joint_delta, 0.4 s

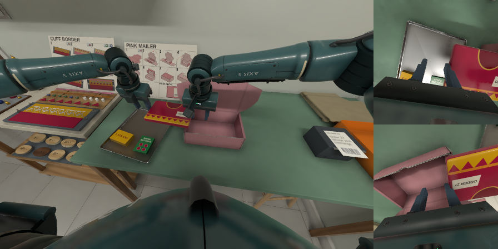R joints 106 13 -106 93 -91 76 -92, 490 -9 120, 26 -5 -96, 14 99 -1, 43. L joints 100 50 -100 100 -95 76 -138, 525 230 121, 26 -2 -97, -16 -99 -2, 43. Torso joints 330. Base. Head 5 46. Camera 109 7 459, 69 6 -72, 9 -100 0

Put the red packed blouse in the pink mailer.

R520678474611484466400502 L496357510509488516680502
